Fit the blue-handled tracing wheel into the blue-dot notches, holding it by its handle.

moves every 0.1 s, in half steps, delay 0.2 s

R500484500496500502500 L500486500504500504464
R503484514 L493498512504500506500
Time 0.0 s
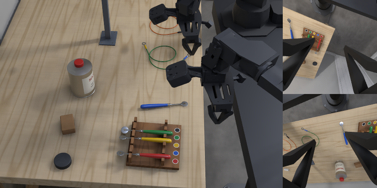C548 R529713487501600501503501400066 L536693409501600499503499400066

R508484536 L480516533507498510500
R511482557 L465536558507498514500
R512472573 L452554581507496518500
R512470577 L443562595509496520500
R512472575 L438566604511496523500
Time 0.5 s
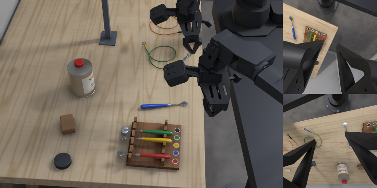C548 R531715493502600503504503400066 L533699415496600501504501400030

R509474560 L436568608511496523500
R506476538 L432568610511496525500
L432568610511496523500
L434566610511496523500
L436566608511494523500
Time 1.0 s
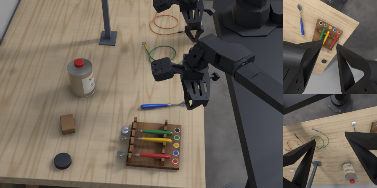C548 R533714503502600502503502400066 L522712432485599505507506400030

L440568609511494525500
R500476502 L444570607511496525500
L448572605511496525500
L451572597511498523500
L455568587511498521500
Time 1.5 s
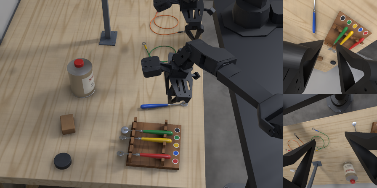C548 R533714503502600502503502400066 L511729451471595509510512401030

L462562572509498520500
L467552562509498518500
L475542549507498514500
L480534541
L486520531504498508500
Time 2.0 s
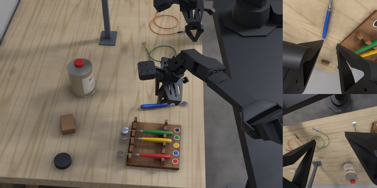C548 R533714503502600502503502400066 L504745465460591512510517402030

L489506525
hold
hold
L497480510
hold
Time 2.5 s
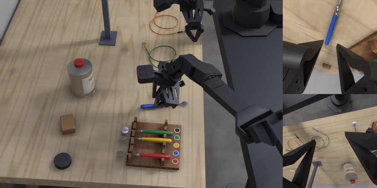C548 R533714503502600502503502400066 L502752469458590512511518402030

L496478508504500504496
L497482512
L495492516506502506500
L493502520
L493510522508502506500
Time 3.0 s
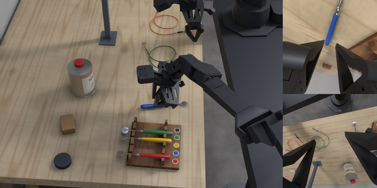C548 R533714503502600502503502400066 L502752469458590512511518402026

L493514522
L495508520
L497500518506500504500
L497490516
L497484514
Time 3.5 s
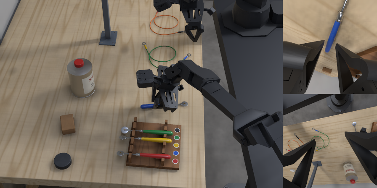C548 R533714503502600502503502400066 L501758471458590513510519402026

hold
hold
L497480510504500504474
hold
hold
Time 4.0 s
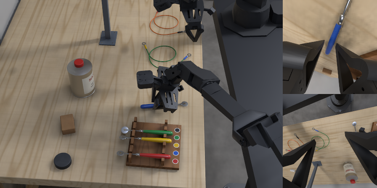C548 R533714503502600502503502400066 L501759471457589513510519402025

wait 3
L494430504506502506500
L492388502510506505500
L492370500510516507500
L488362503511530509500
L488370503511544511500
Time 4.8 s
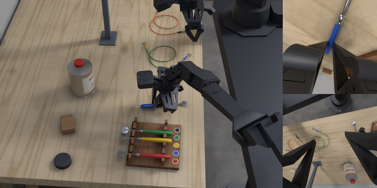C548 R533714504502600502503502400066 L502759471458590513509519402012

L492384502507556510500
L494386496505568510500
L494382492505578512500
L495382484503586512500
L497384476503590512500
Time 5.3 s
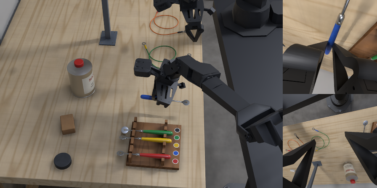C548 R533714504502600502503502400066 L502748470463590524479517404012

L498390466501594512500
L500398460503594512500
L499406454503594512500
L499412450503592514500
L499414448505594516500
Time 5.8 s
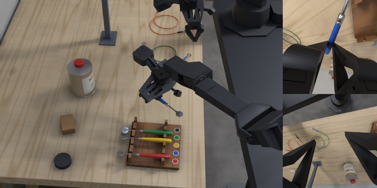C548 R533714504502600502503502400066 L502739465480590538425510435012

L499420446505594518500
L501450444505594514500
L501480442500594508500
L501486442502594508500
L499490442502596508500
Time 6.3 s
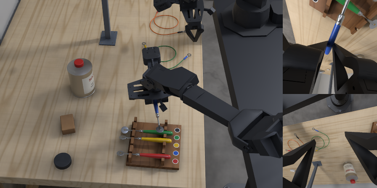C548 R533714504502600502503502400066 L503736455502591541400504496012

L497492440503596510500
L497486438503596510500
L497486438505596510500
L495488438505596510500
L495490438507594510500
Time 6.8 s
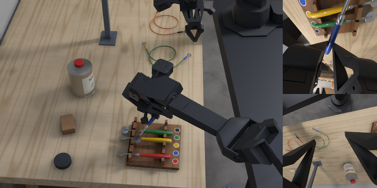C548 R533714504502600502503502400066 L504737443523592532419500559012

L493492440506592508500
L493496446506586508500
L493500454506578506500
L496504466504568506500
L497506478504556504500
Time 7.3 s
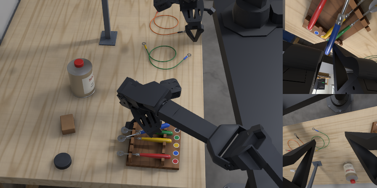C548 R533714504502600502503502400066 L504738431535592516471495596012

L497512488502540504500
L500518496502526504500
L500514500502514504500
L500508502
hold
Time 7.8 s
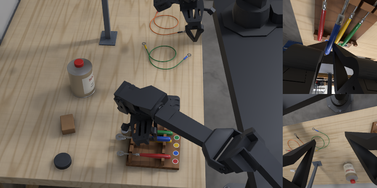C548 R533714504502600502503502400066 L504742426537593504507493599012

L500496504
L500492504
hold
L500494504
L502502504502502500500
L506512506502502498500
L508520506
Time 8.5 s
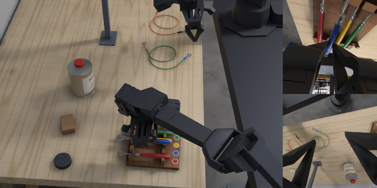C548 R533714504502600502503502400066 L504745426537593503510493599012

L508522508502502496500
L506516508
L504510508
hold
hold
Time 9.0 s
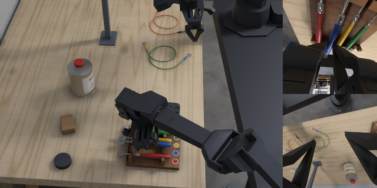C548 R533714504502600502503502400066 L505749426539592503510493599012

hold
L500490506
hold
L498496504
L498502504502500504500
L498508502
L498512502502500504500
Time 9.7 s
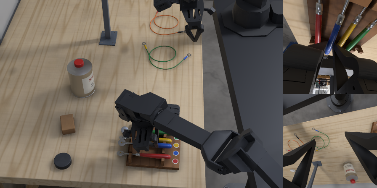C548 R533714504502600502503502400066 L505751426539592503510492599012

L498506502
L496500504
hold
hold
L494474504504500504500
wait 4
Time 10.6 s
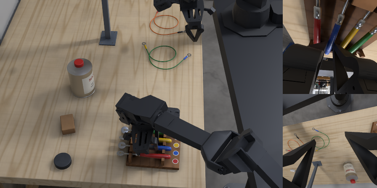C548 R533714504502600502503502400066 L505754426539592503510492599012

hold
hold
hold
L494474504504500504510
L494474504504500504509
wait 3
L494466504
L490452503502500502500
L488418503504498504500
L488380501508498508500
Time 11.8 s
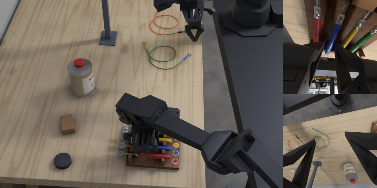C548 R533714504502600502503502400066 L505753426539592503511493599021

L492360498509498510500
L492340496511500511500
L494344496509500512500
L498380494506500506500
L500418494504500504500
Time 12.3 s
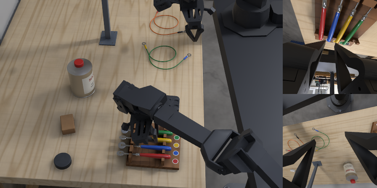C548 R533714504502600502503502400066 L505739425540592503510492599021

hold
hold
hold
hold
hold
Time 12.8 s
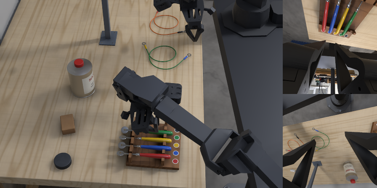C548 R533714504502600502503502400066 L505729424539592503511492599021

hold
hold
hold
hold
hold
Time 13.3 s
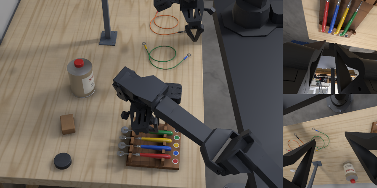C548 R533714504502600502503502400066 L505729424539592503511492599021

hold
hold
hold
hold
hold
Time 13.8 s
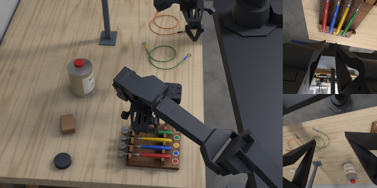C548 R533714504502600502503502400066 L505729424539592503511492599021

done
